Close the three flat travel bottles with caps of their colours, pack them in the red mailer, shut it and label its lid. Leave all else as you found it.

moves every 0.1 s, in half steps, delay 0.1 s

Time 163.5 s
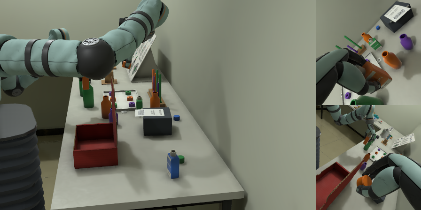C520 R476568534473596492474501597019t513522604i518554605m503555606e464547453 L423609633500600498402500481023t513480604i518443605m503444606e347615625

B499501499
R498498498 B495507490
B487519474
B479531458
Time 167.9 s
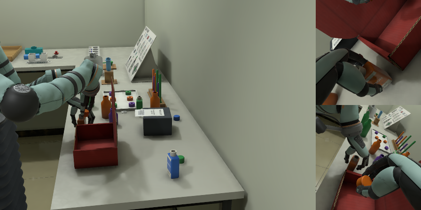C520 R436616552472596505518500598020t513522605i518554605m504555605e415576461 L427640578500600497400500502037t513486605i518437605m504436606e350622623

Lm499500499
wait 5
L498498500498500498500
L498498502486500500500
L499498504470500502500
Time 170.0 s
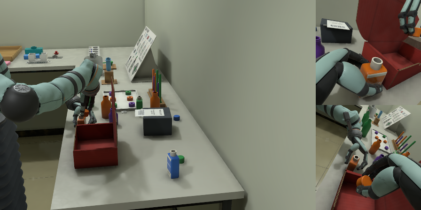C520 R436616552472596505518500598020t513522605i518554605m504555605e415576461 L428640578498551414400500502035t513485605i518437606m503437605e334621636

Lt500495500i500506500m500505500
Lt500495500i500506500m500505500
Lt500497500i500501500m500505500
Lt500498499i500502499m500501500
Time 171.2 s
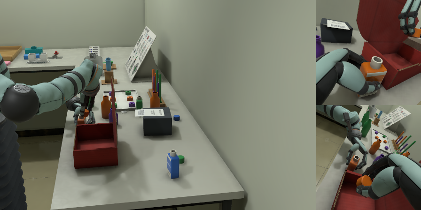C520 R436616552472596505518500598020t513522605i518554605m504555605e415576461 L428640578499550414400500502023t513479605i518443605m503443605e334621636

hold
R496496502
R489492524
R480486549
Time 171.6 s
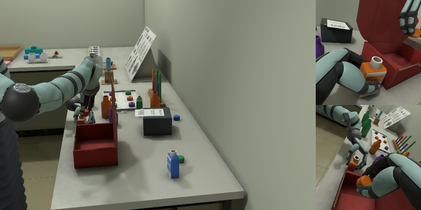C520 R435616554472596505518500598020t513522605i518554605m504555605e416576462 L428640578499550414400500502023t513479605i518443605m503443605e334621636

R471478574
R466474593
R467480589
R473492572
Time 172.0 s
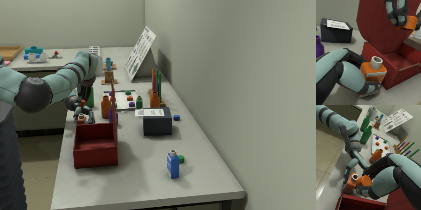C520 R429612573472596504518501598020t513522605i518554605m504555605e421574477 L428640578499550414400500502023t513479605i518443605m503443605e334621636

R481512543
R490532517m500496499
R496540502
R498536498
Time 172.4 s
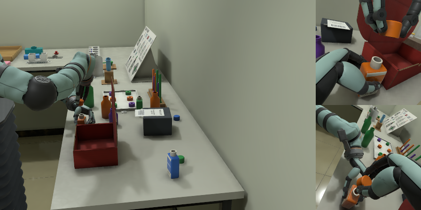C520 R427617579472596504518501598020t513522605i518554605m504555605e421577482 L427640578499550414400500502023t513479605i518443605m503443605e334621636

R498520498
hold
hold
hold
R498500498499500492500
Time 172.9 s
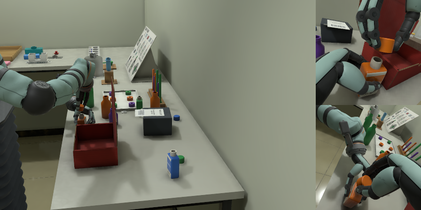C520 R426621579472596505518500598020t513522604i518554605m503555605e419580482 L427640578499550414400500502023t513479605i518443605m503443605e334621636

R498502498498500486500
R498504498498500484500
R498504498498500482500
R496504499498500484500
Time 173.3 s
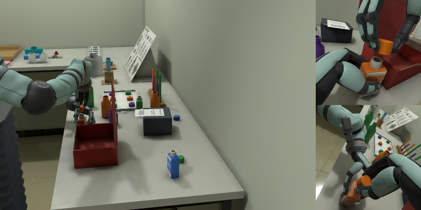C520 R427622579482598503518500598020t513522604i518554605m503555605e419580482 L427640578499550414400500502023t513479605i518443605m503443605e334621636

R496504499498500484500
R496504499498500484500
R496504501498500484500
R498506500498500486500
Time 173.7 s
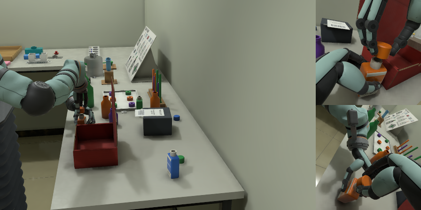C520 R427624579493600502518499598020t513522604i518554605m503555605e419580482 L428640578499550414400500502023t513479605i518443605m503443605e334621636

R498506498499500490500
R498506498499500494500
R498506498
R498508498
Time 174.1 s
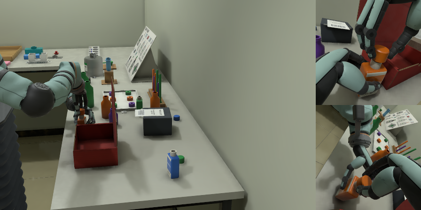C520 R427626579501600501518499598020t513522604i518554605m503555605e419581482 L427640578499550414400500502023t513479605i518443605m503443605e334621636

R498510498
R498512500
R498510500t500509498i499495499m500496499
R498504498t500503500i500498500m500499500
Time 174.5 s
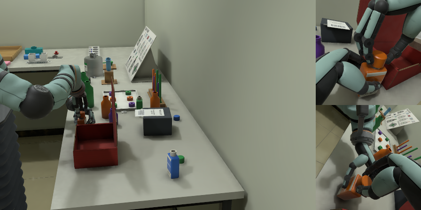C520 R427629579501600501518499598020t513522604i518554605m503555605e418583482 L428640578499550414400500502023t513479605i518443605m503443605e334621636

Rt500499500i500501500m500501500
Rt500499500i500501500
Rt500498500i500502500m500502500
Rt500498500i500502500m500503500
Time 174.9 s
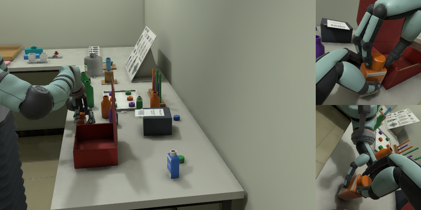C520 R427629579501600501518499598023t513520605i518555606m503556606e418584482 L427640578499550414400500502023t513479605i518443605m503443605e334621636

Rt500495500i500507500m500506500
Rt500496500i500506500
Rt500498500
hold
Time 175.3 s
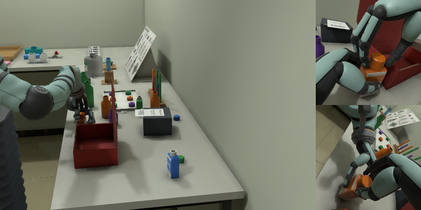C520 R427629579501600501518499598033t513516605i518562606m503562606e418584482 L428640578499550414400500502023t513479605i518443605m503443605e334621636

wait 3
R498496498
R498494498
R500484500
R500476500498500500500
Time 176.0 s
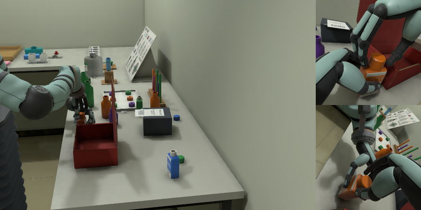C520 R427628579501600501518499598033t513516605i518563606m503563606e418583482 L427640578499550414400500502023t513479605i518443605m503443605e334621636

R500474498
R500476498498500500500
R500484500
hold
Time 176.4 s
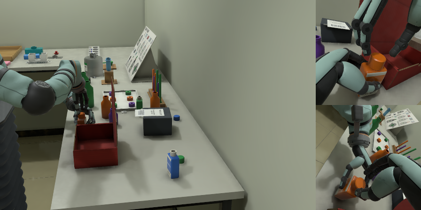C520 R427624579501600499518501598033t513516605i518563606m503563606e420580483 L427640578499550414400500502023t513479605i518443605m503443605e334621636

hold
Rt500504500i500495500m500496500
Rt500507500i500493500m500494500
Ri500493500m500494500
Rt500506500i500493500m500494500
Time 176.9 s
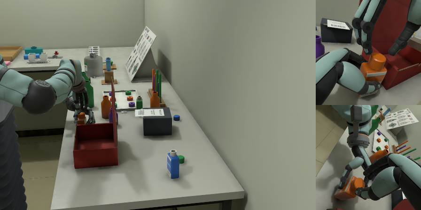C520 R427624579501600499518501598027t513519605i518559606m503560606e420580483 L428640578499550414400500502023t513479605i518443605m503443605e334621636

Rt500505500i500493500m500494500
Rt500504500i500493500m500494500
Rt500505500i500493500m500494500
Rt500505500i500493500m500494500
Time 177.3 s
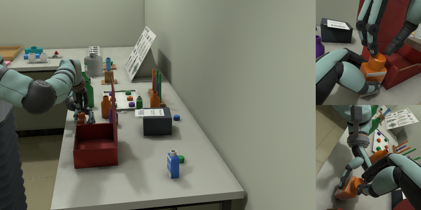C520 R427624579501600499518501598011t513526605i518550606m503551606e419580483 L428640578499550414400500502023t513479605i518443605m503443605e334621636

Rt499505499i500493499m500494499
Rt499506500m500494500
Rt500505500m500495500
Rt500504500
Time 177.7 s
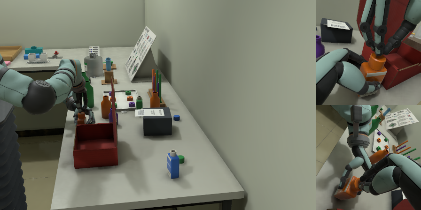C520 R427624579501600499518501598000t513531604i518543605m503545605e419580483 L427640578499550414400500502023t513479605i518443605m503443605e334621636

R498498498t500503499i500498499m500498499
Rt501507497i499495498m500497498 Li499508498m501505498
Rt501511496i499492497m501496498
R500498498t501504499i499497499m500499500
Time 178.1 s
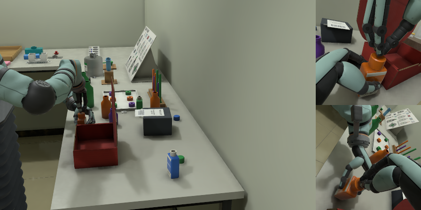C520 R427624579501600499518501598000t512535604i518542605m503541605e419580483 L428640578499550414400500502023t513479605i518443605m504443605e334621636

R500500498
R498504498t501503499
R498510498
R498514498
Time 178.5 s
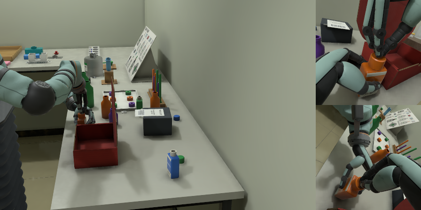C520 R427625579501600499518500598000t512535604i517542605m503541605e419580483 L427640578499550414400500502023t513479605i517443605m504443605e334621636

R498518498t501505498i500496498m500499499
R500524498t501510497i500493498m501498499
R500528498t502511496i499493497m501498499 L500498500
R500528498
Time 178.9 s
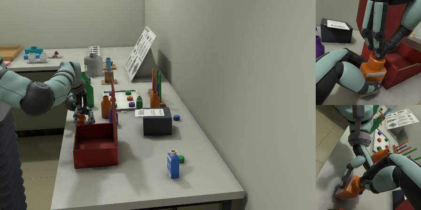C520 R427626579501600500518500598000t512536604i518540605m504540605e419581483 L427640578499550414400500502023t512479604i517443605m504443605e334621636

R502528498
hold
Ri500494498
R503524494
R501502494
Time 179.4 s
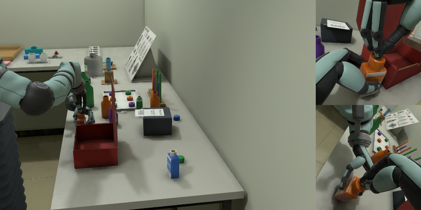C520 R427626579501600500518500598000t511537603i517540605m504541604e419581483 L427640578499550414400500502023t512479605i517443605m504443605e334621636

R501474496
R500440498t502509497 L500494500
R496418499 L496488499
R496418499 L496476499500502500500
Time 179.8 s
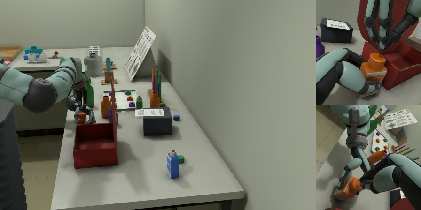C520 R428618579501600499518501598000t512536604i518541605m504541605e422574483 L428640578498550414400500502023t513479605i517443605m504443605e334621636

R497424494 L498464498502504500500
R499434480 L499456496516516498500
R503442463 L501452496532530496500e562468542
R510452448t502506498i499496498m500498499 L503452494547542492500e584454546
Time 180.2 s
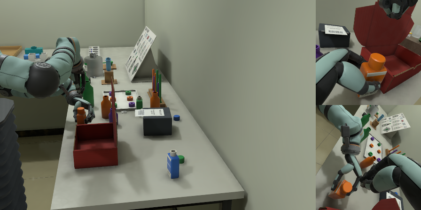C520 R428602576501600499518500598000t511536604i518541605m504541605e424564479 L427633578491558419401501511023t513479605i517443605m504443605e341617643

R510462438t501502499i500499499m499500500 L503452492555550485500
R507464433 L501454492556554479500
R506466433t501502499 L499456490555554475500
R506466437t501502499e483488444 L497456490550552467500
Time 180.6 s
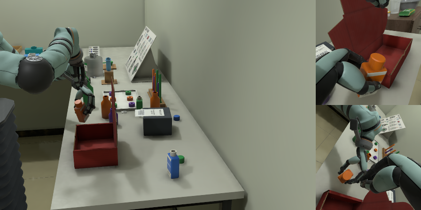C520 R430594564501600500518500598000t512536604i518542605m503541605e423560469 L428625578477584450410501543023t513479605i517443605m504443605e357607649

R507468441e481486450 L498460488546554462500
R506472449i500498500e484482458 L507474477543554458500
R505478461m501499500 L517488461539552455500
R503486475 L529504444534554451500
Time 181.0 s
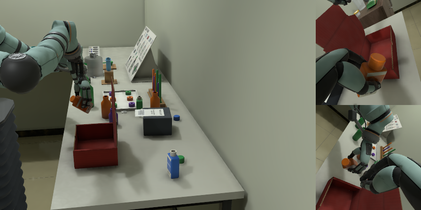C520 R432587550501600500518500598000t512535603i518542606m503541605e418555455 L430618575496600496439501579023t513479605i517443605m504443605e374597647

R500490488 L540518432530554448500
L543526428521550447500
R498498498 L544528432516546450500
L536524453509532463500
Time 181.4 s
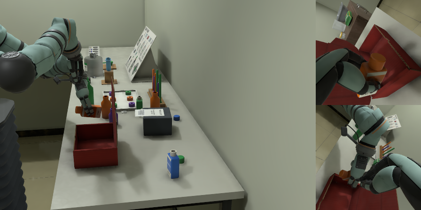C520 R432586547501600499518500598000t512535603i518542605m504541605e417554454 L439622563532594510471499596023t513479605i517443605m504443605e379599638

L529518476501518478500
L515510492499508490500
hold
L498498500
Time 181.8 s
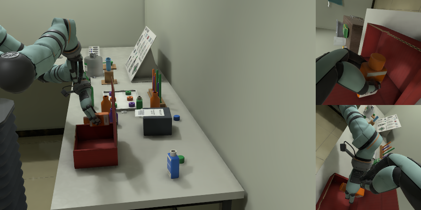C520 R432586547501600499518500598000t512535603i518542605m504541605e417554454 L446626556551586507487499599023t513479605i517443605m504443605e380601633

hold
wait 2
R498496502
R496496502
hold
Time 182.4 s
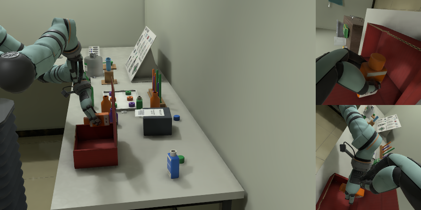C520 R432586547501600499518500598000t512535603i518542605m504541605e417554454 L446626556551586507487499599023t513479605i517443605m504443605e380601633

hold
hold
L498520500e489512491
L500544500e482522488
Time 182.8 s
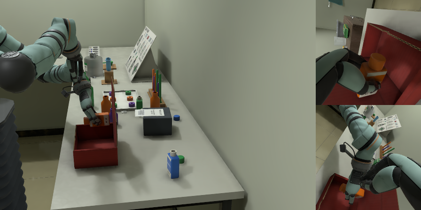C520 R432586548501600499518500598000t512535603i518542605m504541605e417554454 L446628556551586507487499599023t513479605i517443605m504443605e379603632

L498558500
L498560500
L498546500
L498532500
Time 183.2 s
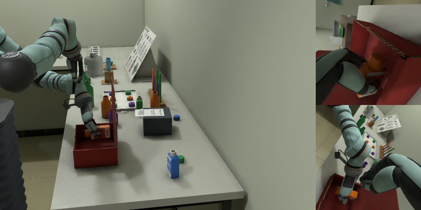C520 R432586548501600499518501598000t512535603i518542605m504541605e417554454 L447641556551586507487499599023t513479605i517443605m504443605e375607630

L496524501
L496520501t500491498i501506499m499503499
L498510500t500497500i500502500m500501500
Lt500501500i500499500m500499500
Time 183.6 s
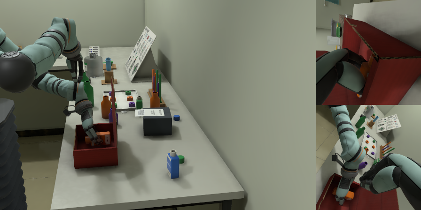C520 R432586548501600499518500598000t512535603i518542605m504541605e417554454 L447646556551586507487499599024t513480605i518443606m504443605e374608629

Lt500501500i499499500m501499500
Lt500502500i500498500m500498500
Lt500502500i500498500m500498500
Lt500503500i500497500m500497500
Li500497500
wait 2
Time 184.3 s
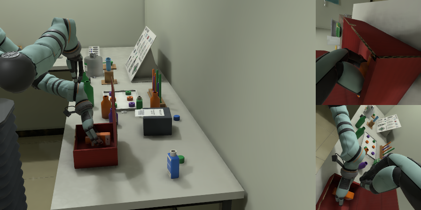C520 R432586548501600499518500598000t512535603i518542605m504541605e417554454 L447646556551586507487499599033t512484605i518438606m504438605e374608629

Lm499499500
hold
hold
Ri499498499
Lt500499500
hold
Ri500498499
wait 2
